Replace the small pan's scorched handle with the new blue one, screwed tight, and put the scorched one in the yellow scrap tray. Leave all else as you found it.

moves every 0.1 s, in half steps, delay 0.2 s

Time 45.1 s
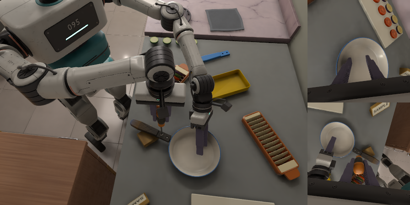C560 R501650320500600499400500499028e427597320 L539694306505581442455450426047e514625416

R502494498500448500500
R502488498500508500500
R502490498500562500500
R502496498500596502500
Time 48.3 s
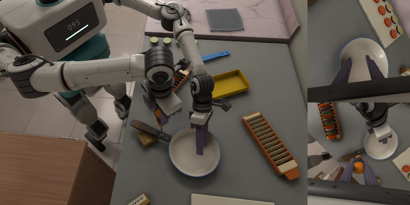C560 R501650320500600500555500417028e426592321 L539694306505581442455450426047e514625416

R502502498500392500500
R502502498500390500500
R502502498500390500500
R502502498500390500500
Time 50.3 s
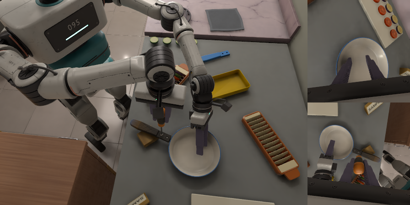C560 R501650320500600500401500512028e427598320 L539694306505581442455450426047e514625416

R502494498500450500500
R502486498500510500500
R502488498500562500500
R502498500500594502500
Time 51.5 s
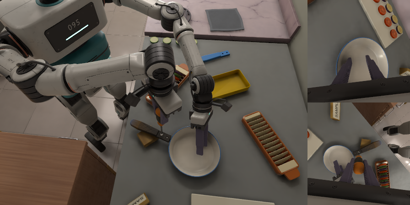C560 R501648320500600500458500591028e427595321 L539694306505581442455450426047e514625416

R502500500500610500500
R502500498500610500500
R502500498500610500500
R502502500500610502500
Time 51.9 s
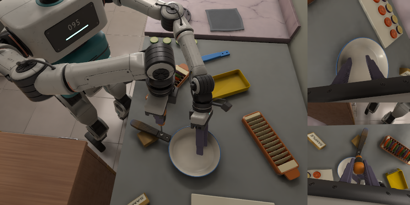C560 R501648320500600500539500592028e427595321 L539694306505581442455450426047e514625416

R502502498500610502500
R502502498500610502500
R502500498500610500500
R502502500500610500500
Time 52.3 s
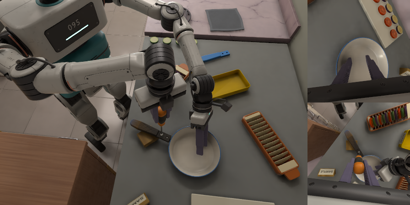C560 R501648320500600500595500533028e427594321 L539694306505581442455450426047e514625416

R502502498500610502500e496488506
R502500498500610502500
R502500498500610502500
R502506500500604500500
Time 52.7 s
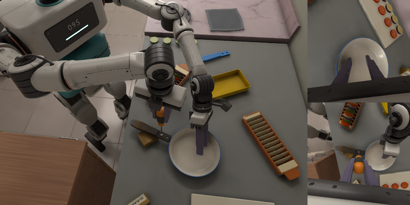C560 R501648320500600500588500452028e427592322 L539694306505581442455450426047e514625416

R502510498500576500500
R502514498500546500500
R502512498502522500500
hold
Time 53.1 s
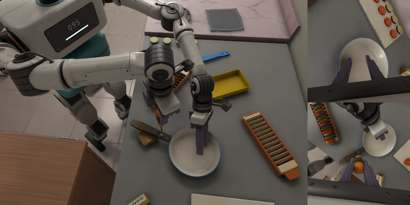C560 R501649320500600499540499408028e426591322 L539694306505581442455450426047e514625416

hold
hold
R502502500498456500500
R502502498500412500500
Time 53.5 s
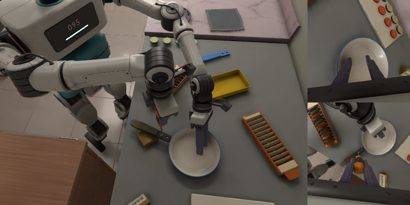C560 R501650320500600500534500406028e426591321 L539694306505581442455450426047e514625416

R502502498500398500500
R502502498500398500500
R502502498500398500500
R502502498500398500500
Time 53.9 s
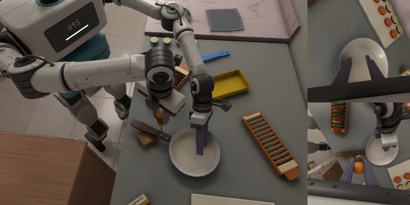C560 R501650320500600500582500443028e426592321 L539694306505581442455450426047e514625416

R502502498500396498500
R502502498500396498500
R502504498500398500500
R502504498500398500500
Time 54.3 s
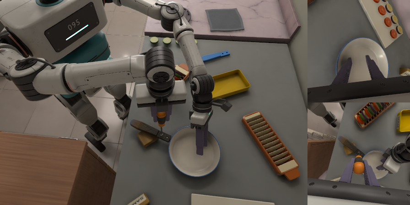C560 R501650320500600500598500518028e427594321 L539694306505581442455450426047e514625416

R502504498500398498500
R502504498500396498500
R502504498500396500500
R502504498500398500500
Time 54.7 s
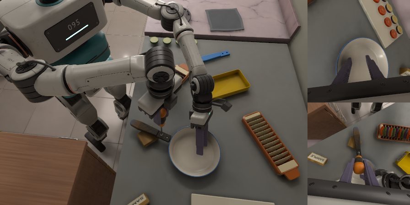C560 R500650320500600500558500582028e427595320 L539694306505581442455450426047e514625416

R502504498500398500500
R502504496500398500500
R502504498500398500500
R502504498500396500500
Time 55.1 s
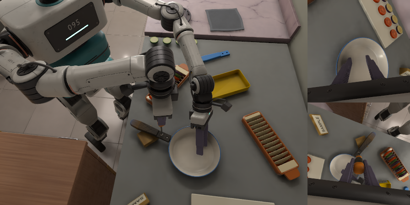C560 R501650320500600500483500599028e427596320 L539694306505581442455450426047e514625416

R502504498500396500500
R502504498500398500500
R502504498500398500500
R502504498500396500500
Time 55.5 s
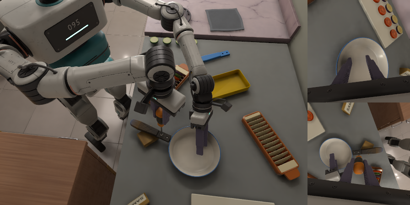C560 R501650320500600500419500558028e427597320 L539694306505581442455450426047e514625416

R502504498502396500500
R502504498502398500500
R502504498500398500500
R502504498500398500500
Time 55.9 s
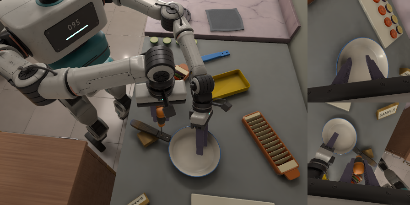C560 R501650320500600500401500484028e427598320 L539694306505581442455450426047e514625416

R502504498500398500500
R502504498500404500500
R502504498500440500500
hold
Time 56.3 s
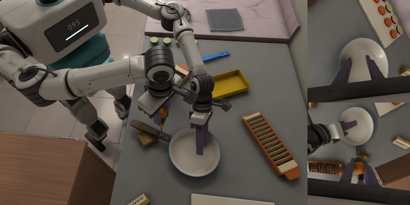C560 R501650320500600500441500419028e427599320 L539694306505581442455450426047e514625416

R502504498500498500500
hold
R502502498
R502490498500512500500
R502478498500522500500 L498518502
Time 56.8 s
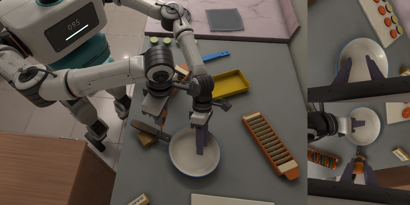C560 R501650320500600500456500410028e427599319 L539694306505581442455450426047e514625416

R500478496500516500500 L498506504
R494484490 L498488504
R476486472 L498454502
R458484454 L496422500e508450508
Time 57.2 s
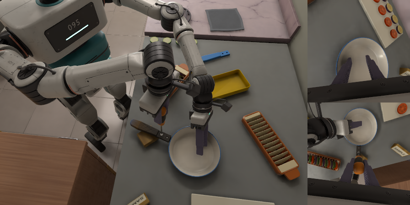C560 R500646319500600499447500415028e427597320 L539694307504582442455450426048e514625416

R441488435 L480422506506500500500
R431496425 L462442514514500500500
R427500419 L438472523522500500500
R427500417 L416494531528500500500
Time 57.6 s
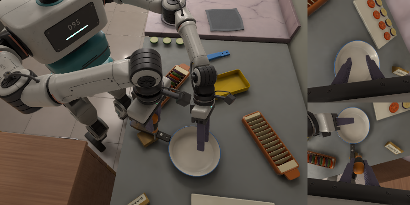C560 R492643310501600499447500415028e419596312 L537681307504583444455451425048e515616417

R427498419e434498461 L406506535532500500500
R427498419 L402510537534500502503
R431498423 L400512539536500502500
R437500427 L402512539536500500500
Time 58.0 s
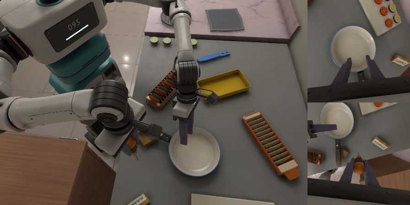C560 R476643292501600500447500415028e404596300 L521678313504592461455467417048e513607414

R452500446 L406510537534500500500
R470498466500502502500 L416508533530500500500
R486498484 L438506525522500500500
L460504516514500502500
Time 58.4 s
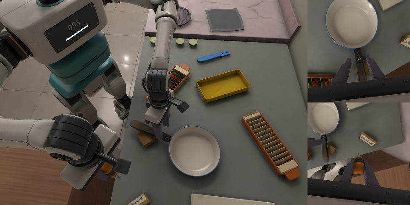C560 R463643276501600500447500415028e393597295 L499680322504599486456490411051e505603405

L482502508
L494502502502500500500
hold
hold
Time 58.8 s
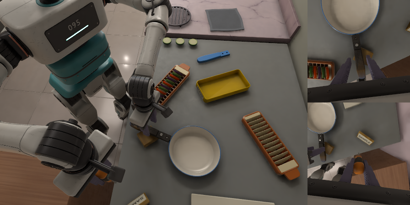C560 R461643274500600500446500416028e392597295 L489681326503600498456500410051e500603400

hold
hold
R500500502
R498500502
hold
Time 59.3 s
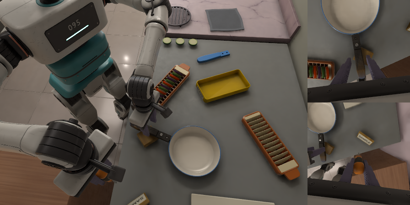C560 R461643274500600500446500416028e392597295 L489681325504600498456500410051e499603400

hold
hold
L500510500e498498500
L498524502
L496534502
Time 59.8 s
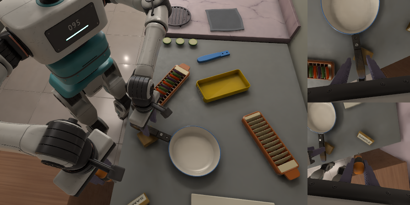C560 R461643275500600500446500416028e392597295 L489681325504600498456500410051e499603400

L498540502
L498532502
L500520500
L500508500
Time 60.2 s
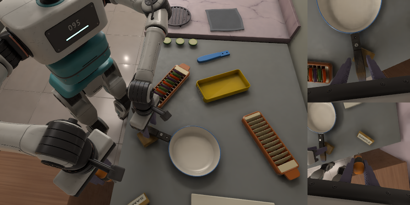C560 R461643275500600500446500416028e392597295 L489688326504600498456500410051e499606399

hold
hold
L500500500500500500460
L500500500500500500460
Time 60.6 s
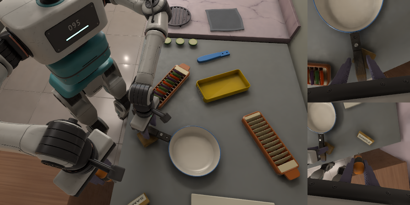C560 R461643275500600500446500416028e392597295 L489691326504600498456500410051e500607399

L500500500500500500460
L500500500500500500460
L500500500500500500468
hold
hold
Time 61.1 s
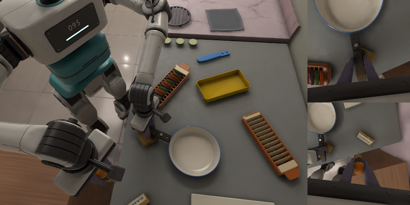C560 R461643275500600500446500416028e392597295 L489691326504600498456500410031e500607399

L500498500
L500494500
L500486500
L500482500
L500480500
L500480500
L500484500
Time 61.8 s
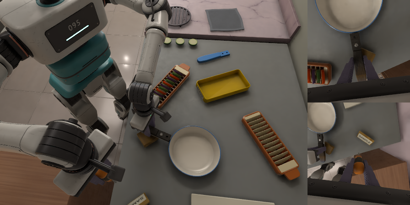C560 R461643275500600500446500416028e392597295 L489688326504600498456500410031e500606399

L500490500
L500494500
hold
hold
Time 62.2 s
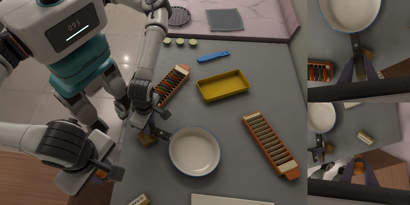C560 R461643275500600500446500416028e392597295 L489685326504600498456500410031e500604400

hold
L508488506500496500500
L518478512500494500500
R500498502 L538470524500488502500
L558470539500484502500
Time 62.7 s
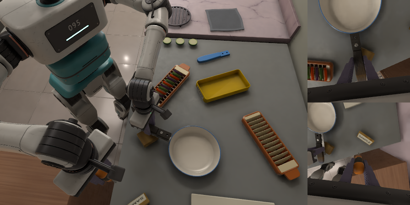C560 R461643275500600500446500416028e392597295 L489684326504600498457500410031e500604400

L574480549500482500500
L584490555502480500500
L587496557502478500500e537490556
L587498559500478500500e535492556
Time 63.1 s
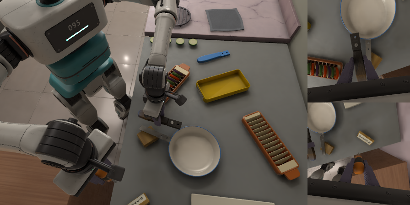C560 R461643275500600500446500416028e392597295 L501679334503600498467499406031e507600409

L587498559500480500500e532496554
L587500559500480500500
L587498557500480500500
L587498557502480500500
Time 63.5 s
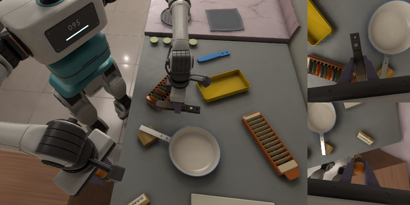C560 R461643275500600500446500416028e392597295 L520679347503600499483500401031e515599422

L587498557502480498500
L587500557500480498500
L587498557500480500500
L587498557500478500500
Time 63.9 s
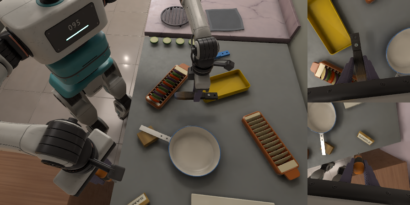C560 R461643275500600500446500416028e392597295 L540678360503600500498500400031e520600432

L587502557500478498500
L584506555500480498500
L574518547500482498500
L560532539500482498500
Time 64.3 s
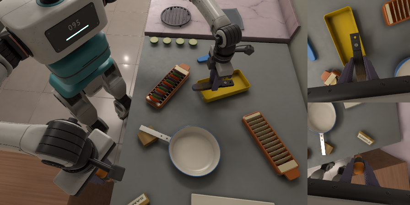C560 R461643275500600500446500416028e392597295 L559679372503600500515500401031e522603439

L540534526500486500500
L524526514500492500500
L510512504
hold
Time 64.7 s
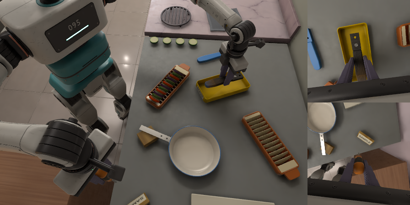C560 R461643275500600500446500416028e392597295 L572685381503600501527500404031e523608439

L498498500
hold
hold
L498508502e500496500
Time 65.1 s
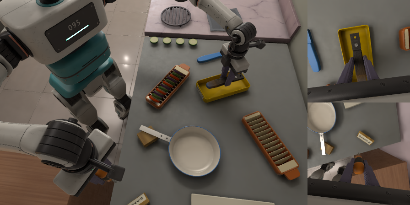C560 R461643275500600500446500416028e392597295 L573686382504600501528500404031e523610439

L496518504
L494532504
L494542506
L498542504
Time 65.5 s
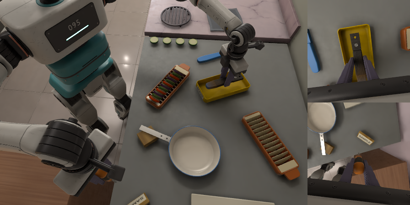C560 R461643275500600500446500416028e392597295 L573688382504600501528500404031e523609439

L498534502
L498520498
L498510498500500500515
L500504500
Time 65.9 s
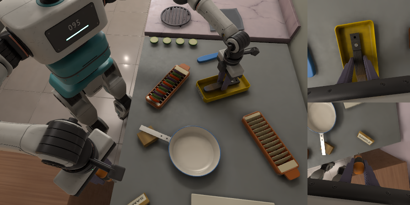C560 R461643275500600500446500416028e392597295 L572697383503600501528500404031e524613440

hold
hold
L500498500
L502492500500500498500
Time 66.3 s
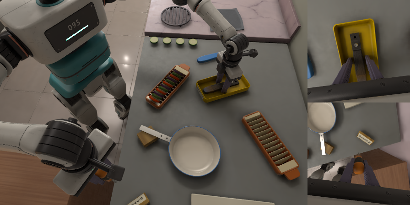C560 R461643275500600500446500416028e392597295 L572699383504600501528500404046e524614439

L504484502502500494494
L516476506502500492500
L530472508504500490484
L546476512504500488500
